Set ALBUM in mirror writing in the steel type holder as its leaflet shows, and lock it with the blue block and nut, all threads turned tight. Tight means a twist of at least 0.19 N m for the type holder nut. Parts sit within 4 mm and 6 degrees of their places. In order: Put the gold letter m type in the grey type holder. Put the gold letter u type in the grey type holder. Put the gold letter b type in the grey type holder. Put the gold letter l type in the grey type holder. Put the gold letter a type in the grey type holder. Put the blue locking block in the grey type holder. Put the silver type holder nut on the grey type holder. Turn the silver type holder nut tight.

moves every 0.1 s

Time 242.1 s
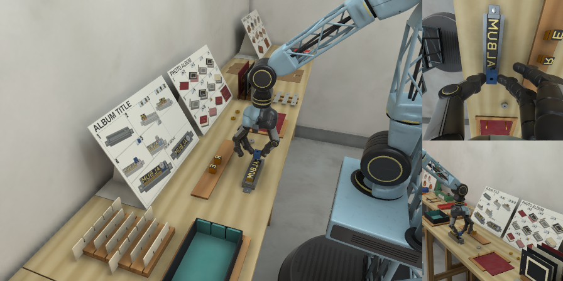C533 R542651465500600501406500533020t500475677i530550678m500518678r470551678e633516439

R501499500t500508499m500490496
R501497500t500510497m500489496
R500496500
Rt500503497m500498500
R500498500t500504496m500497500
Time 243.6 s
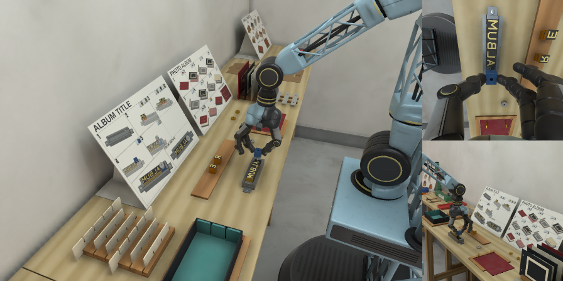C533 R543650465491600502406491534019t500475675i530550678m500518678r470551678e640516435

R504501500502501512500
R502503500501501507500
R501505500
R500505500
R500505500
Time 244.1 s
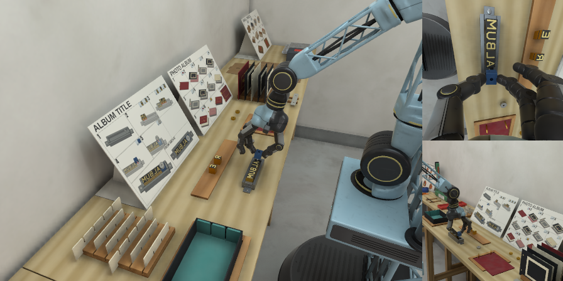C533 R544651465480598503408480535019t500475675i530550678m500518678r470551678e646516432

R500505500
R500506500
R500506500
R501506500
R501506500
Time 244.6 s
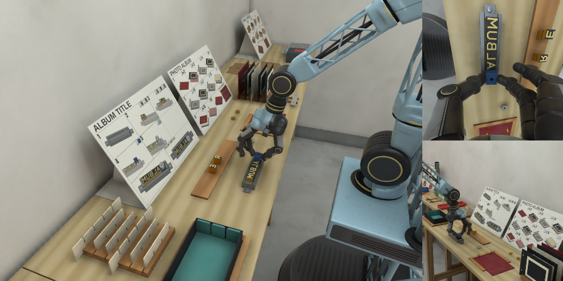C533 R544655465480598503408480535019t500475675i530550678m500518678r470551678e644516433

R501506500t500502501m500498500
R500506499t500503502m500497500
R501506499t500505502m500494500
R501505500t500506501m500491498
R500506501t500506500m500488496
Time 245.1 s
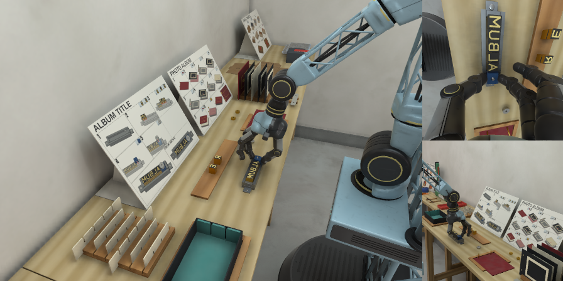C533 R544658465480598503408480535020t500477677i530550678m500521680r470551678e642516434

R500500500t500506498m500485494
Rt500505497
Rt500504495m500484494
R500500500t500503494
Rt500504493
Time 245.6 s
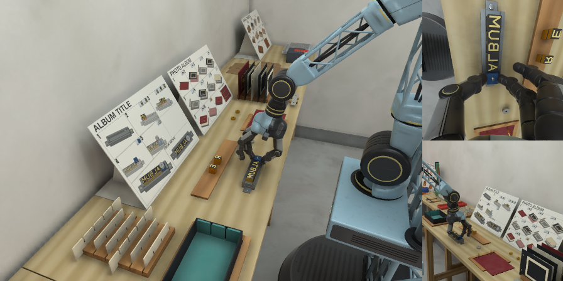C533 R544658465480598503408480535019t500477675i530550678m500519679r470551678e641516434

Rt500505495
R501499500t500496497m500503498
Rt500490500m500507499
Rt500485502m500507499
Rt500490503m500509500
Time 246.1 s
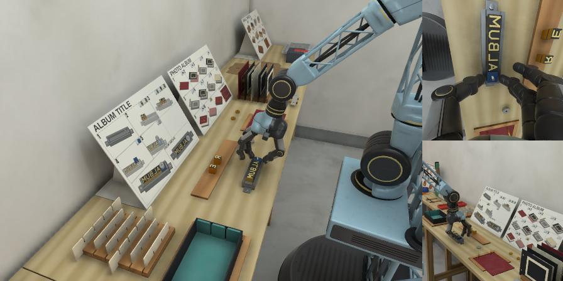C533 R544658465480598503408480535028t500472672i530550678m500523678r470551678e642516434

Rt500497503m500508500
Rt500502502m500505500
Rm500502500
Rt500502501
hold
hold
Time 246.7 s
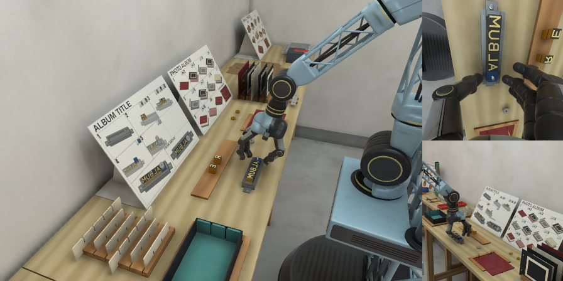C533 R544658465480598503408480535040t500467676i530550678m500531678r470551678e642516434

R499494501t500486497i500538499m500514496r500537499
R499487502t500490492i500574479m500510491r500574479
R500481507t500495487m500505487
R500479514t500504485m500495486
R499484524500502498500t500508489m500492490
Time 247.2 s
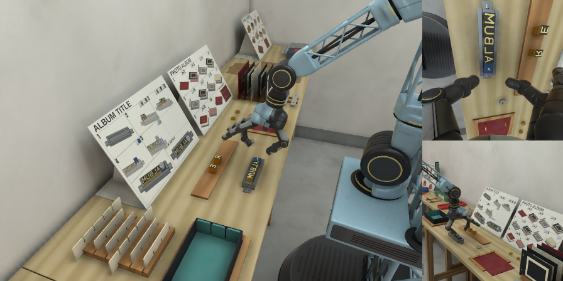C533 R544651468480598503408480535052t500461665i530621660m500537665r470622660e646516432

R498490533499504495500m500497494
R497497544498506493500t500504497m500497498
R496500550498507492500t500503500m500496500
R497501551499508492500t500498507i500499502m500492498r500499501
R497502546499507493500t500492506i500501500m500499500r500500499
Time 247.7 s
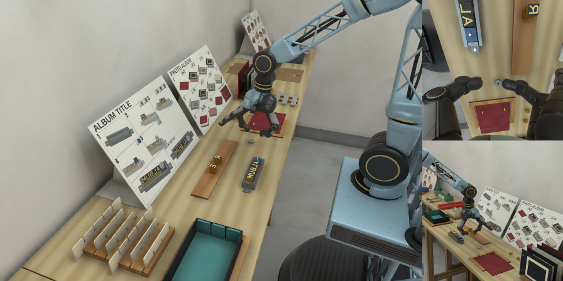C533 R543648492492600502412492546037t500467660i530624657m500527659r470624657e633516442

R498505538499506494500t500498499m500500501
R498511530499505495500t500503496m500502501r500501499
R499519522500504496500i500498502m500491497r500499502
R499524515500502497500t500498499i500499500m500499500r500501500
R499525508500501499500t500500499
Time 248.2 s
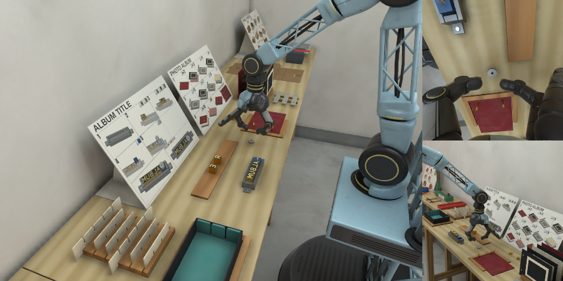C533 R542657505500600500415500552035t500467658i530622659m500525659r470624658e619518453

R500522503t500502500i500502498m500505502
R501515500t500503500i500503497
R500509500i500503497
R500504500i500505496
Ri500503497
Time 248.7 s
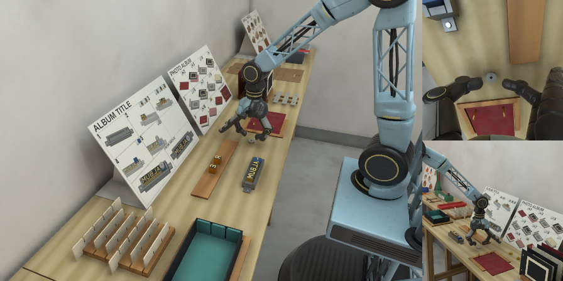C533 R542663505500600500415500552036t500469658i530621661m500529660r470624658e615519456

hold
Ri500505496
Ri500505496
R501502500500498500500
R501504500500496500500
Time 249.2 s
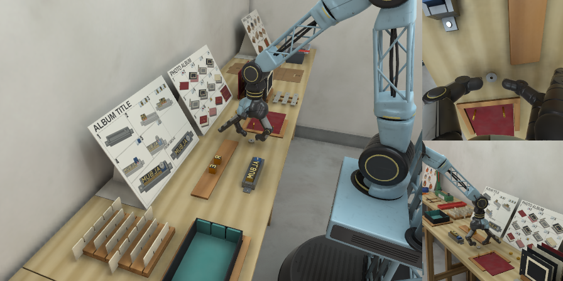C533 R542663505500600500414500551036t500469658i530624658m500529660r470624658e615519456

R501506500500495500500
R501506501500495500500
R500506501
R500506500
R500506499
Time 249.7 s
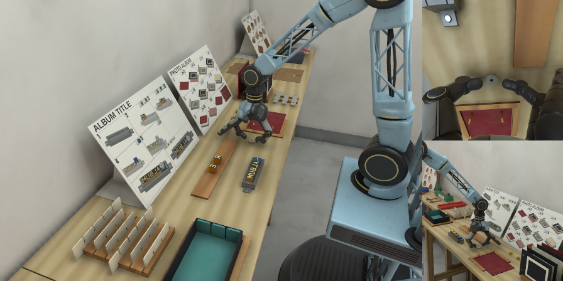C533 R542666505500600500411500546036t500469658i530625657m500529660r470624658e614520458

R500506500
R500505500
R500505500
R500504500
R500504500
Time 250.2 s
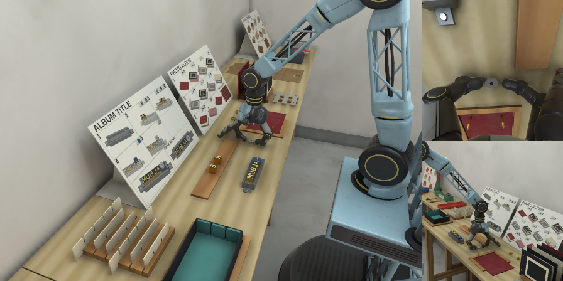C533 R542669505500600500411500546036t500469658i530625657m500529660r470624658e612520459

R501504500
R501504500
R500500500
R500499500
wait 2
Rm500499500
hold
R501500500t500502500m500497500
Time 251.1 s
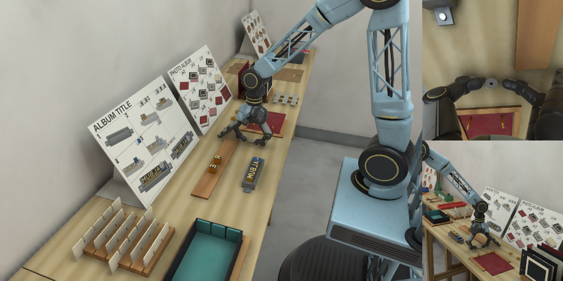C533 R542669505500600500411500546036t500469658i530625657m500529660r470624658e612520459

Rt500505500m500495500
Rm500495500
Rt500504500m500495500
Rt500503500m500495500
Rt500503500m500495500
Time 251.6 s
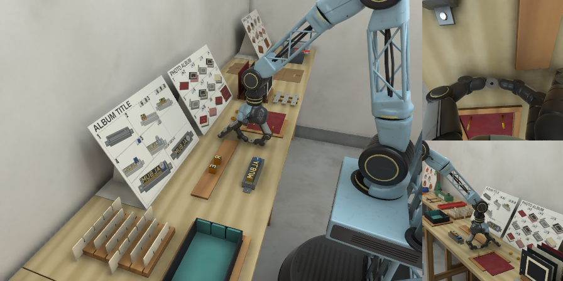C533 R542669505500600500411500546025t500474658i530625657m500522660r470624658e612520459

Rt500503500m500495500
Rt500499500m500499500
R500501500t500500499i500498502m500497498r500499501
Rt500501498i500493506m500495497r500494505
Rt500504498m500494497r500491507
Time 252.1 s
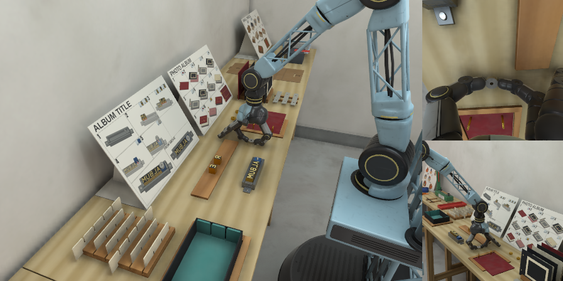C533 R542669505500600500411500546022t500474658i530623659m500519660r470623659e612520459

Ri500492507r500491507
Ri500492506m500496499r500492506
Rt500503499i500492506r500492506
Ri500492506r500492506
Ri500492506m500495498r500492506
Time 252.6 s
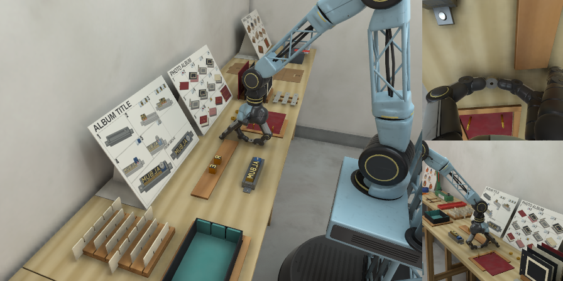C533 R542669505499600501411498546021t500475657i530616664m500519660r470616664e612520459

hold
Rt500503499i500495504r500492505
R501503499
R501502499
R501498500r500492505
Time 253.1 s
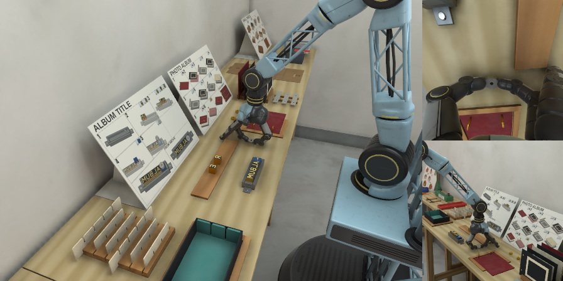C533 R542669505498600501411497546021t500475658i530614666m500519660r470614666e613520458

R501493500
R500487500i500498501r500492505
R499481499499498498500r500492504
R499474498500493499500
R499470495500484500500r500496502
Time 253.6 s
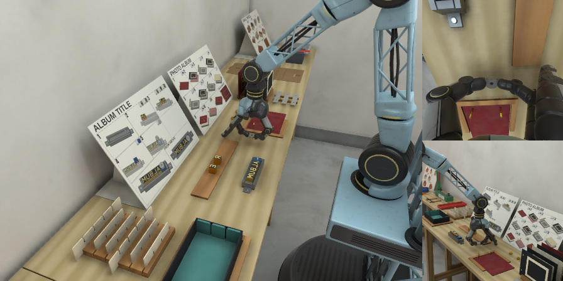C533 R542663505500600500410500544020t500475658i530607671m500519660r470603672e617519455

R500475488499471500500
R500483483499460500500
R500491479499455499500
R501495478499454500500
R500499478499454500500
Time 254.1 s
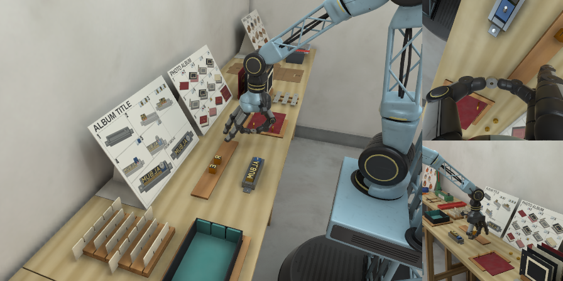C533 R542653496500600500403500476020t500475658i530605672m500519660r470600673e624517449

R500499478499454500500
R500499478499454500500
R501500478499453500500
R501500479499452500500
R500499478499452500500
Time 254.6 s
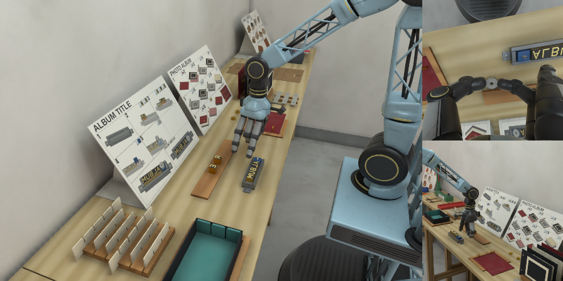C533 R543653485501600499454499411020t500475658i530605672m500519660r470600673e627516445

R500499478499452500500
R501500477499452500500
R501500475499452501500
R501500474499454501500
R501501472499458501500
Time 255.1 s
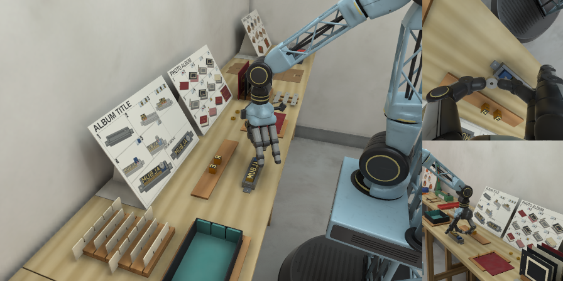C533 R543652472501600499538499407020t500475658i530605672m500519660r470600673e630516441

R501504474500467500500
R501506483500482500500
R500507493499494500500
R500506498
hold
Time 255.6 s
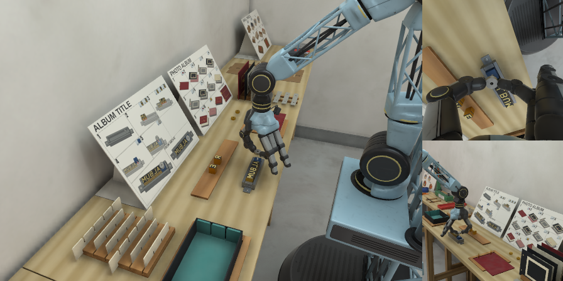C533 R543655465502600499565498424020t500475658i530605672m500519660r470600673e630516440

hold
hold
hold
R500501500
R501503500
R501505499
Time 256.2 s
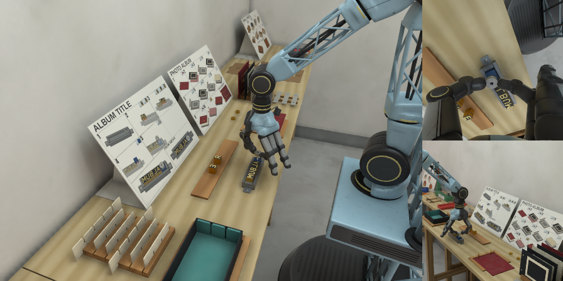C533 R544656465502600499564498424020t500475658i530605672m500519660r470600673e630516441

R501504500
R500504500
R500504500
R500504500
R500504500
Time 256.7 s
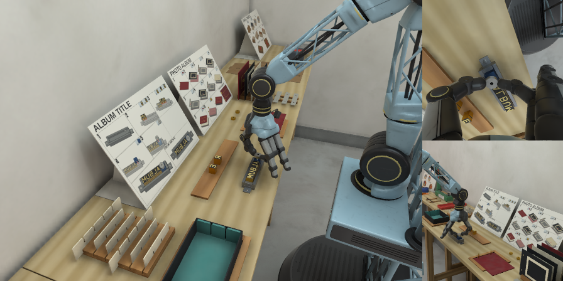C533 R544659464502600499564498424020t500475658i530605672m500519660r470600673e629516441

R500504500
R500505500
R500504500
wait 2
Rt500502500i500504497m500496499
Rt500501500i500501499m500499500
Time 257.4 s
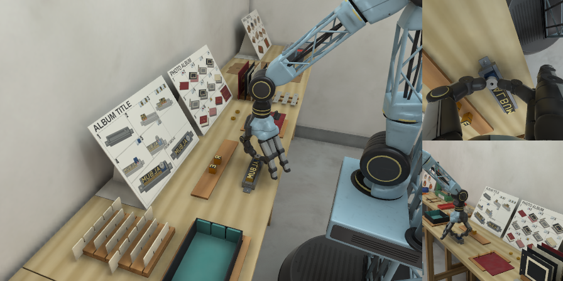C533 R544660464502600499564498424019t500476657i530605672m500519660r470600673e627516442

Rt500499500i500501500m500501500
hold
Rt500498500m500501500
Rm500501500
Rt500496500m500504500r500502499
Rt500494500i500508495m500508500r500510494
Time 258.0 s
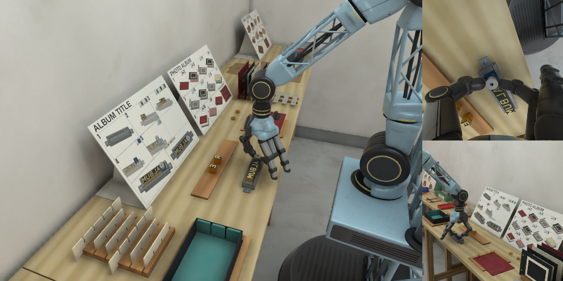C533 R544660464502600499564498424024t500474657i530606672m500521660r470601673e627516442

Rt500496500i500513491m500506500r500515491
Rm500504500r500518488
Rt500500501i500509493r500513491
Ri500507494r500509493
R500499500i500506494r500505495
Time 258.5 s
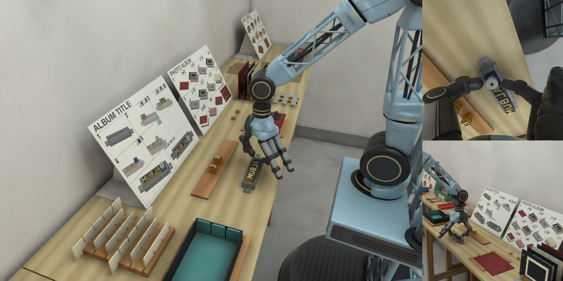C533 R544660464502600499564498424034t500470658i530620661m500527660r470621660e627516442

R500494500r500503497
R500487500i500505496r500502498
R500480501i500503497r500502499
R499477502
R499481502i500505496
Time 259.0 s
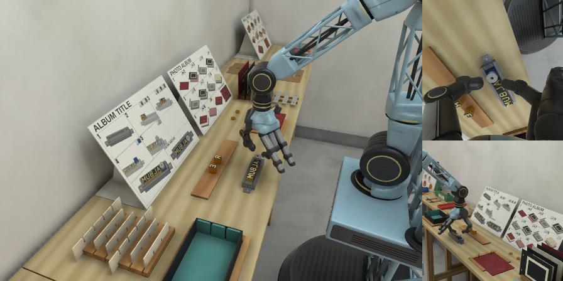C533 R544653465502600499564498424034t500470658i530619662m500527660r470625657e632516439

R499489501i500505496
R500495500
R500498500i500504497
R500499500
hold
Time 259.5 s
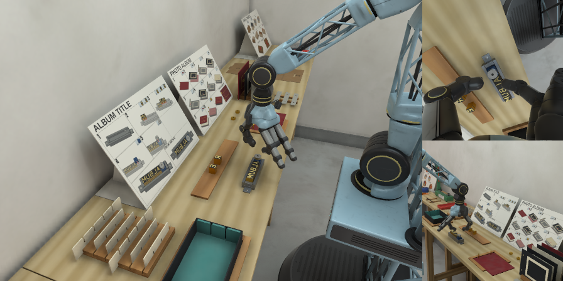C533 R543650465502600499564498424034t500470658i530624657m500527660r470625657e634516438

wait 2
Rt500506503i500495504m500499503r500494505
Rt500524510i500475518m500494514r500472520
Rt500546511i500427532m500489524r500426533
Rt500563501i500417527m500488524r500410528
Rt500560489i500425513m500489514r500420514
